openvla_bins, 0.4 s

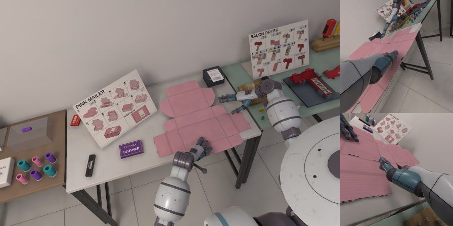R 433 -30 1493, -2 59 81, -93 -31 20, 72, tips 122 91 80, 38 177 119, 6 190 126. L 152 267 1313, 13 59 80, -36 77 -52, 37, tips 73 -128 92, 38 -178 119, 6 -193 122. Base. Camera 2029, -11 -63 -77

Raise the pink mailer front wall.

128 128 128 128 128 128 184 133 120 126 128 128 128 128 128 128 128 128 128 128 128 128 47 128 128 128 128 128 128 128 131 130 128 128 128
